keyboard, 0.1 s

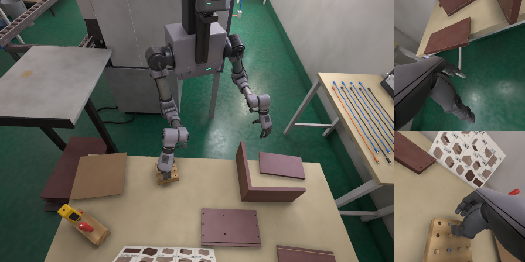R -115 996 478, -2 100 0, -17 0 -99, 30, tips 15 26 124, 22 69 126, 5 72 125, -11 40 66, -27 38 60. L 453 1055 833, -10 98 19, -45 -21 87, 96, tips 15 12 123, 26 -104 125, 5 -106 125, -16 -106 122, -40 -102 103. Base. Camera 1855, 3 79 61, 100 -3 0

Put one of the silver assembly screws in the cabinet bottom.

R> f3 w1 x8 thumb 0 -1 0 index 0 -2 0
